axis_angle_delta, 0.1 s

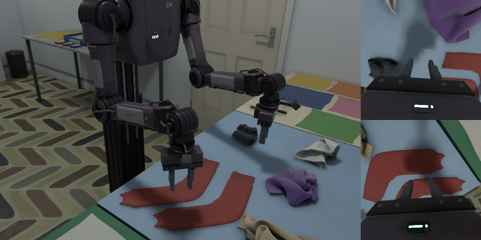R 450 -288 873, 0 0 -100, -66 -75 0, 41. L 536 101 891, 0 0 -100, 22 -98 0, 40. Base. Camera 854 -839 1425, -54 72 -45, 80 61 2

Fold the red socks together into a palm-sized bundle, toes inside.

right position: 0.0 0.0 0.0
left position: 0.0 0.0 0.0
base: 0.0 -5.3 0.0
